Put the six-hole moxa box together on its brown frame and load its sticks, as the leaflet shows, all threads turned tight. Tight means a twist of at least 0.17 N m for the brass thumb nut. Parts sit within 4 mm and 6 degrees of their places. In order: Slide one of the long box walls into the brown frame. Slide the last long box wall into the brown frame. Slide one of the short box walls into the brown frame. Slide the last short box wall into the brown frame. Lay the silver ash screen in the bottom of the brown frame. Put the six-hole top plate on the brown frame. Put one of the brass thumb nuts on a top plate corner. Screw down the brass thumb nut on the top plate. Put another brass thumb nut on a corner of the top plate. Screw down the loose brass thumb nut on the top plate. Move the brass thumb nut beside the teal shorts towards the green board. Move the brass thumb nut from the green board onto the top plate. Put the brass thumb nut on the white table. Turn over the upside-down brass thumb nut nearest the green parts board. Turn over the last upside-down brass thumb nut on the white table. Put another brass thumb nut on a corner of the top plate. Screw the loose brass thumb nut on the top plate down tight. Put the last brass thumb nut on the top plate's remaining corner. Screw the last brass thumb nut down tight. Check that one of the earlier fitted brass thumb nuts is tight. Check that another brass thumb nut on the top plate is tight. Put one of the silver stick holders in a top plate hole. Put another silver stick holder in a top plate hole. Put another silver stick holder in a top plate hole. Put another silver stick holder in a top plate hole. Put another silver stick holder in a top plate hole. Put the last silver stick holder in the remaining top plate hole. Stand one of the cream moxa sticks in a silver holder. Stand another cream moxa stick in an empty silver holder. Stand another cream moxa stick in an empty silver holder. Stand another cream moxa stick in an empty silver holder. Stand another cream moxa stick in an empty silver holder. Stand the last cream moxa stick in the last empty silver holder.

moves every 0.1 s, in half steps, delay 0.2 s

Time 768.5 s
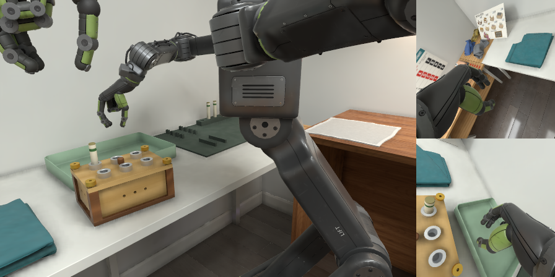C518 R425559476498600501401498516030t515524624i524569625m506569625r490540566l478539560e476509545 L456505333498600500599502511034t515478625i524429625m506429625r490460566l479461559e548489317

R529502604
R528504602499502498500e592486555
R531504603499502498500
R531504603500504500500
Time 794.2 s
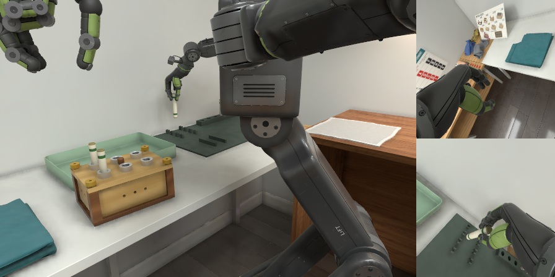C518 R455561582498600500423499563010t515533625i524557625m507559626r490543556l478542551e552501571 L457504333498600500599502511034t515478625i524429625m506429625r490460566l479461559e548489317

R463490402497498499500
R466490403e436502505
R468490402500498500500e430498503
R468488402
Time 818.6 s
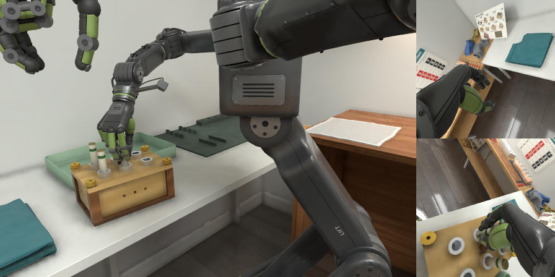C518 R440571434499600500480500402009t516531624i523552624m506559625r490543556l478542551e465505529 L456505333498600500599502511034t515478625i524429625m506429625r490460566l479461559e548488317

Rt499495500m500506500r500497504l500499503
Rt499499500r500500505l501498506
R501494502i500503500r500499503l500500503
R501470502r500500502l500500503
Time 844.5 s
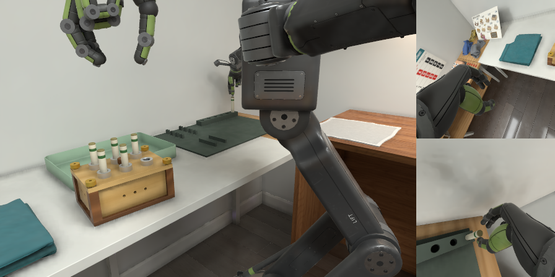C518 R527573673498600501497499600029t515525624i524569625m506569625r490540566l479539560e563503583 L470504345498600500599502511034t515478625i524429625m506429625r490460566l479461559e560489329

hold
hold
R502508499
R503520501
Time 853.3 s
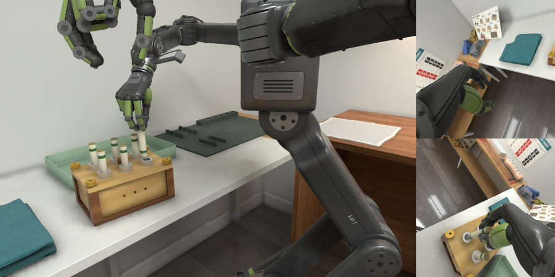C518 R451553444500600498469498405009t515534624i524556625m506561625r490543556l478542551e478495540 L469505344498600500599502511034t515478625i524429625m506429625r490460566l479461559e560489328

hold
R505502502499500498500
R508506503
R506508504499500498500
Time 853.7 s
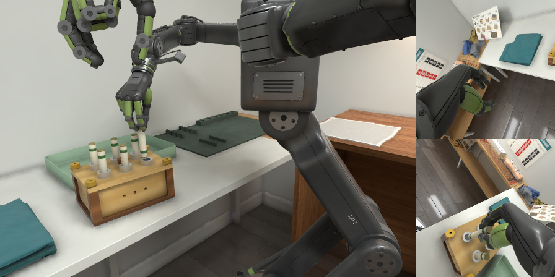C518 R451554444500600498469498405009t515534624i524556625m506561625r490543556l478542551e478495541 L469505344498600500599502511034t515478625i524429625m506429625r490460566l479461559e560489328

R504510503
R501514502
R503514501
R503508501
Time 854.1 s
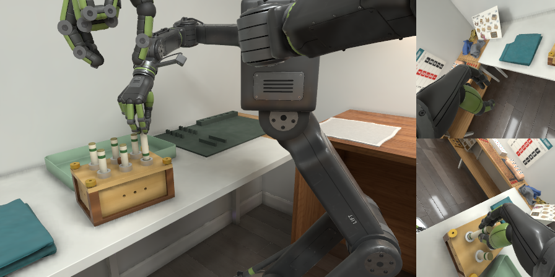C518 R452556444501600498469498405009t515534624i524556625m506561625r490543556l478542551e478496541 L469505344498600500599502511034t515478625i524429625m506429625r490460566l479461559e560489328

hold
hold
hold
R501514502
R501532502
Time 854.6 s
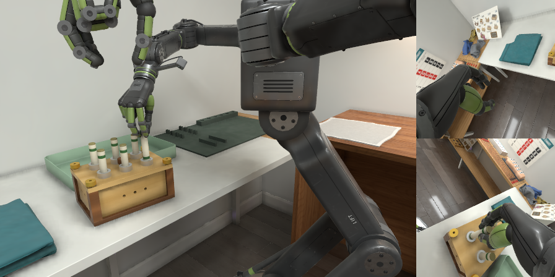C518 R452558444501600498469498405009t515534624i524556625m506561625r490543556l478542551e478498541 L469505344498600500599502511034t515478625i524429625m506429625r490460566l479461559e560489328

R501540502
R501540502
R501530502
R501522502
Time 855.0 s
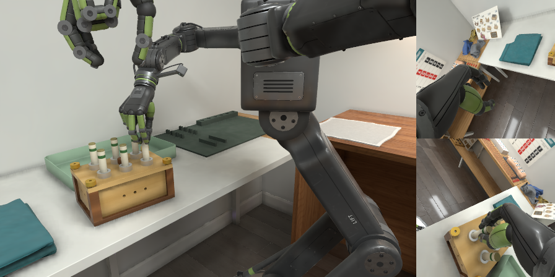C518 R452564444501600498469498405009t515534624i524556625m506561625r490543556l478542551e478501540 L469505344498600500599502511034t515478625i524429625m506429625r490460566l479461559e560489328

R501510502
hold
R502504504
hold
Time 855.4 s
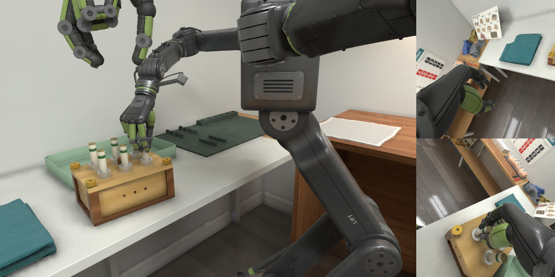C518 R452568444501600498469498405009t515534624i524556625m506561625r490543556l478542551e478504540 L469505344498600500599502511034t515478625i524429625m506429625r490460566l479461559e560489328

Rt500508498i499497499m500495498
R502502504t500503499i500499499m500498499
R502500504t500499500i500501500m500501500
Rt500497500i500504500m500503500
Rt500495500i500505500m500505500
R501498502t500492499i500512500m500509500r500498504l501498502
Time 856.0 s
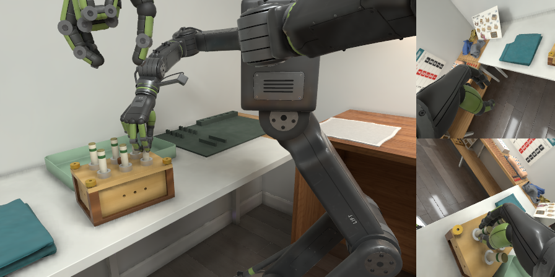C518 R452568444501600498469498405011t515533625i524556625m506561625r490543556l478542551e478504540 L469505344498600500599502511034t515478625i524429625m506429625r490460566l479461559e560489328

Rt500494500i500509501m500505501r500499504l500499503
Rt500497500i500506500m500501500r500498507l501498506
hold
R501484502r500500503l500500503e498486496
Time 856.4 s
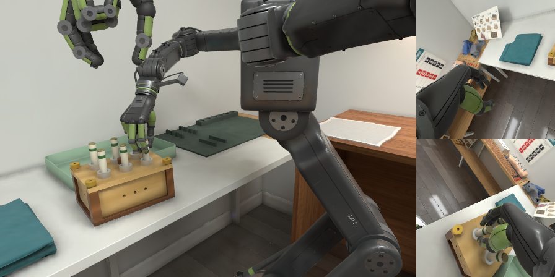C518 R452569444501600498469498405027t515526624i524567625m506569625r490541559l478540553e478504540 L469505344498600500599502511034t515478625i524429625m506429625r490460566l479461559e560489328

R501458502r500500502l500500502e499470503
R499432503r500500502l500500502e503460505
R501418506e505452506
R502422528500508500500t500488500i499512500m501513500r500500501e517454525
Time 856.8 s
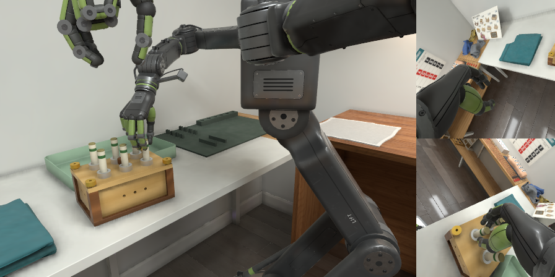C518 R452564444501600498469498405028t515525624i524568625m506568625r490541564l478540558e478501540 L469505344498600500599502511034t515478625i524429625m506429625r490460566l479461559e560488328

R504452567500518500500t500479500i499521500m501522500e535468554
R503476597500524500500
R501488606500526500500i500510500m500510500
R502492608502528499500
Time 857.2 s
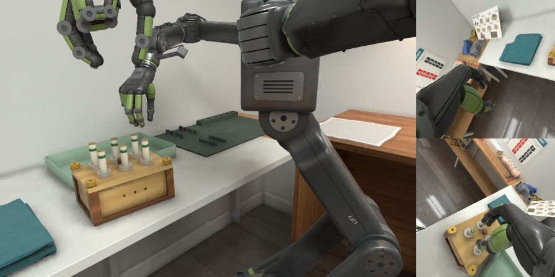C518 R452550451501600498463498407049t515515625i524579625m506580625r490540566l478539559e482492547 L469505344498600500599502511034t515478625i524429625m506429625r490460566l479461559e560489328

R501490606502528499500
R501490606501528502500e576496563
R502492604501528502500e580496559
R501492606502528499500e581498552
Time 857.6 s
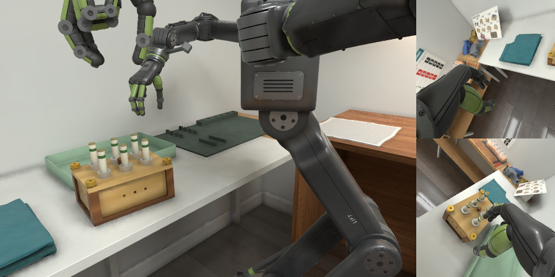C518 R452548475500600498444498417070t515504624i524589625m507590625r490540566l478539559e497492565 L469505344498600500599502511034t515478625i524429625m506429625r490460566l479461559e560489328

R501492606502528499500
R501490593500524500500
R501494575502518499500
R500496549502512499500
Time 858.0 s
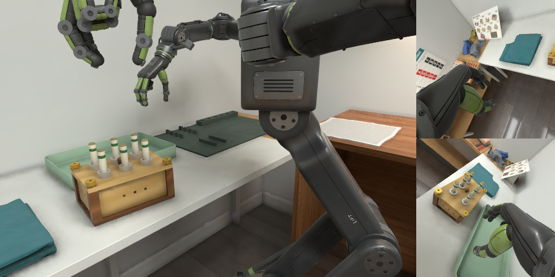C518 R452546498499600498428498431070t515504624i524590625m507590625r490540566l478539559e515492576 L469505344498600500599502511034t515478625i524429625m506429625r490460566l479461559e560489328

R499498521
hold
hold
hold
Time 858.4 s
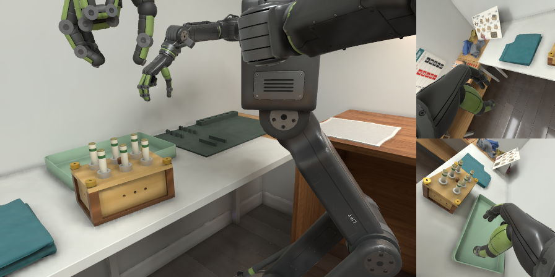C518 R452545509499600499421498438070t515504624i524590625m507590625r490540566l478539559e524493580 L469505344498600500599502511034t515478625i524429625m506429625r490460566l479461559e560489328

hold
hold
hold
hold
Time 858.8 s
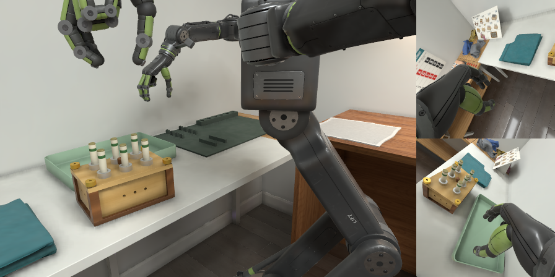C518 R452545509499600499421499438070t515504624i524590625m507590625r490540566l478539559e524493580 L469505344498600500599502511034t515478625i524429625m506429625r490460566l479461559e560489328

hold
hold
hold
hold
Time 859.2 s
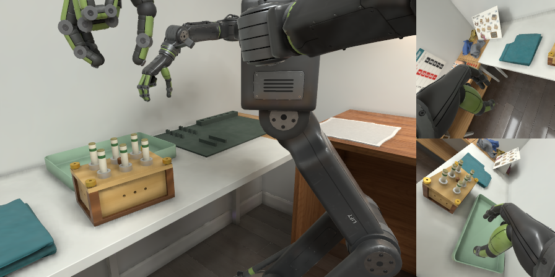C518 R452545509499600499421499438070t515504624i524590625m507590625r490540566l478539559e524493580 L469505344498600500599502511034t515478625i524429625m506429625r490460566l479461559e560489328

hold
hold
hold
hold
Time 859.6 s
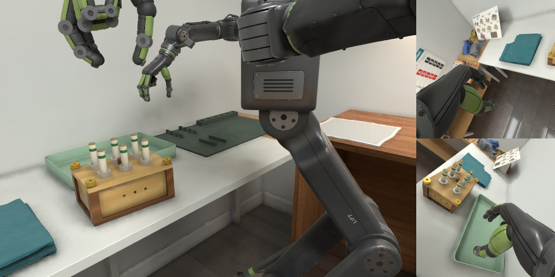C518 R452545509499600499421499438070t515504624i524590625m507590625r490540566l478539559e524493580 L469505344498600500599502511034t515478625i524429625m506429625r490460566l479461559e560489328

done
